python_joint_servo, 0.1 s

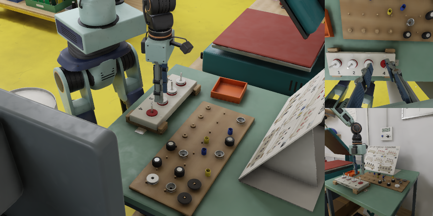R joints -7 25 -17 114 11 42 -54, 462 -56 112, 0 0 -100, 60 -80 0, 40. Torso joints 442. Base. Camera 1208 -640 771, -62 49 -61, 63 78 -1
arm.servo_j([-0.127, 0.440, -0.305, 1.994, 0.189, 0.736, -0.938])
arm.gripper.move(0.040)
torso.move(0.442)
base.move(0.000, 0.000, 0.000)

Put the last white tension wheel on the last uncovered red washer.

arm.servo_j([-0.022, 0.528, -0.274, 1.842, 0.189, 0.798, -1.090])
